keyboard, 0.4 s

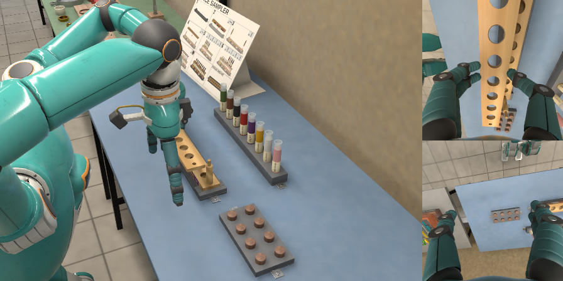R -83 511 627, 0 100 0, -30 0 95, 126, tips 0 -75 146, 12 74 147, -12 74 147. L -124 728 1081, -3 100 -2, 92 4 39, 45, tips 0 34 145, 12 -28 146, -12 -28 146. Base. Camera 856, -1 58 81, 100 1 0

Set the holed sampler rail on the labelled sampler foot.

L> d34 r14 w30 x15
